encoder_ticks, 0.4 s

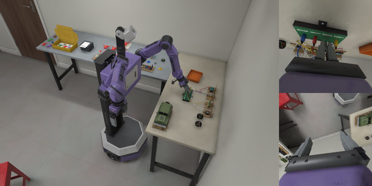R joints 159 -15 -67 84 69 -125 -17, 354 -476 1262, 0 0 -100, 0 100 0, 94. L joints 137 4 -17 122 -33 28 18, 514 369 838, 60 10 -80, -15 99 0, 12. Torso joints 706. Base. Camera 785 -1008 2134, -35 61 -71, 87 50 0
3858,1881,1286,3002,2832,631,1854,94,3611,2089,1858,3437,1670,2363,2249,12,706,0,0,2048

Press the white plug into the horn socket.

3857,1881,1287,3001,2832,631,1855,94,3571,2085,1859,3420,1678,2388,2240,0,706,0,0,2048
